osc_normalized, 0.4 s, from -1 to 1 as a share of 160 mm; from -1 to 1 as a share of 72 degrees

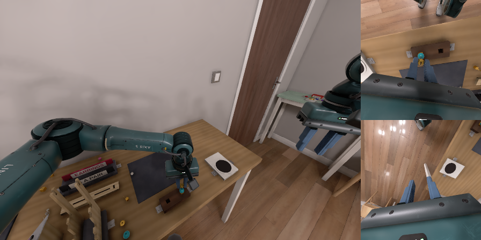R 350 -373 300, 1 0 -100, 42 91 1, 31. L 392 -20 79, 1 0 -100, -10 100 0, 16. Base. Camera 119 -4 537, 86 -3 -52, -4 -100 0

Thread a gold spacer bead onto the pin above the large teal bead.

[0.000, 0.000, 0.000, 0.000, 0.000, 0.000, 0.42, -0.003, 0.001, -0.057, 0.000, 0.000, 0.000, 0.77, 0.000, 0.000, 0.000]
